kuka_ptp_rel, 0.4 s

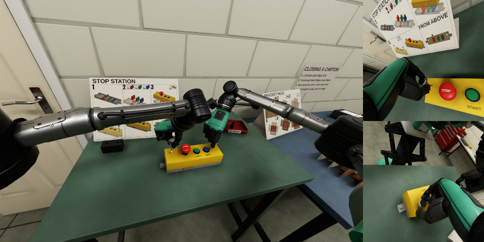R joints 94 65 -82 84 124 -102 -100, 451 -318 960, 0 0 -100, -56 83 0, 16, tips 15 25 125, 15 68 125, 6 43 74, -10 40 66, -21 39 60. L joints 106 -5 -91 84 63 -103 108, 475 -134 985, 0 0 -100, -92 -40 0, 2, tips 16 -34 124, 16 -58 125, 7 -45 63, -10 -43 56, -22 -42 51. Torso joints 225. Base. Camera 153 -34 1297, 78 -33 -53, -36 -93 5

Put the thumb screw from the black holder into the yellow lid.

R: GRIP(15.5)
L: PTP_REL {A1 -0.92, A2 0.03, A3 -0.75, A4 0.12, A5 -0.74, A6 0.63, A7 0.45}
L: GRIP(0.9)
L: SET_thumb({thumb_x -0.3, thumb_y 4.4, thumb_z 1.7})
L: SET_index({index_x -1.1, index_y -3.9, index_z 1.2})
L: SET_middle({middle_x 0.1, middle_y 1.0, middle_z 4.2})
L: SET_ring({ring_x 0.1, ring_y 1.3, ring_z 3.9})
L: SET_little({little_x 0.5, little_y 1.6, little_z 3.3})
